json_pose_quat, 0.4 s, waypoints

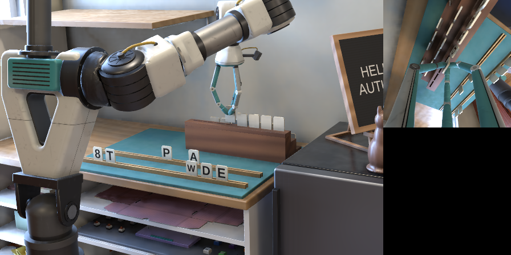R 666 -159 145, 2 4 -100, -100 9 -2, 0, tips 0 -9 199, 4 3 198, -4 3 199. Base. Camera -1032 -938 615, 85 46 -27, 46 -89 -5
{"arm": {"position": [0.666, -0.159, 0.145], "rotation": [0.023, -0.675, 0.738, 0.009], "gripper": 0.000, "thumb": [0.000, -0.009, 0.199], "index": [0.004, 0.003, 0.198], "middle": [-0.004, 0.003, 0.199]}, "base": [0.000, 0.000, 0.000]}

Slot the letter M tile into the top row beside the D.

{"arm": {"position": [0.666, -0.158, 0.130], "rotation": [0.027, -0.676, 0.737, 0.012], "gripper": 0.015, "thumb": [0.000, 0.006, 0.193], "index": [-0.015, -0.009, 0.189], "middle": [0.015, -0.009, 0.190]}}
